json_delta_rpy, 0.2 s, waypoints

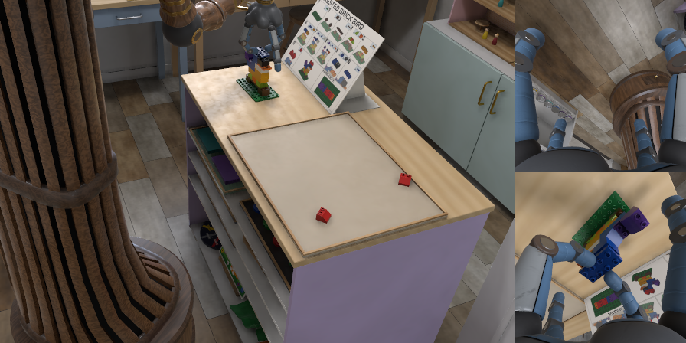R 710 -189 931, 0 0 -100, 82 -58 0, 25, tips 0 -23 163, 116 0 177, 0 22 161, -116 0 177. L 429 493 640, 0 0 -100, 85 -53 0, 195, tips 0 110 179, 110 0 179, 0 -110 179, -110 0 179. Base. Camera -848 -930 1787, 71 33 -62, 46 -89 5

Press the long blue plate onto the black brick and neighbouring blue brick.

{"right": {"position": {"x": -0.3, "y": -0.3, "z": -0.3}, "rotation": {"roll": 0.0, "pitch": -0.1, "yaw": 0.0}, "grip": 0.05, "thumb": {"thumb_x": 0.0, "thumb_y": 15.0, "thumb_z": -11.3}, "index": {"index_x": 0.8, "index_y": 0.0, "index_z": -0.7}, "middle": {"middle_x": 0.0, "middle_y": -22.6, "middle_z": -17.3}, "ring": {"ring_x": 0.1, "ring_y": 0.0, "ring_z": 0.1}}, "left": {"position": {"x": 0.1, "y": -0.1, "z": 0.0}, "rotation": {"roll": 0.1, "pitch": 0.0, "yaw": 0.0}}, "base": {"forward": 0.1, "left": 0.1, "turn_left": 0.0}}
